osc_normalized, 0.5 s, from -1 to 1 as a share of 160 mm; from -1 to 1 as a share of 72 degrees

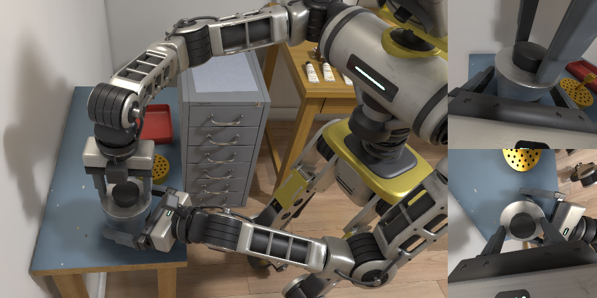R 555 -98 105, 0 0 -100, -88 48 0, 72. L 557 -101 43, 61 -75 -26, -78 -63 0, 110. Base. Camera 664 349 695, -41 -57 -71, -86 49 10

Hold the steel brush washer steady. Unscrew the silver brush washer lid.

[0.000, 0.000, 0.000, -0.001, -0.001, 0.070, 0.27, 0.001, -0.001, 0.000, 0.000, 0.000, 0.000, -0.41, 0.000, 0.000, 0.000]
